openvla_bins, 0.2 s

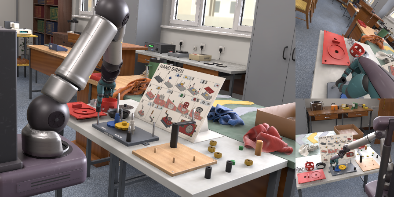R -209 22 1540, -20 95 23, -15 -26 95, 5, tips 16 33 124, 16 62 125, 7 45 63, -10 43 56, -22 42 51. Base. Camera 489, 8 -97 -23

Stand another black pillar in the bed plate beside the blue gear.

127 135 130 128 128 128 0 128 128 128 128 128 128 128 128 128 128 128 128 128 128 128 128 128 128
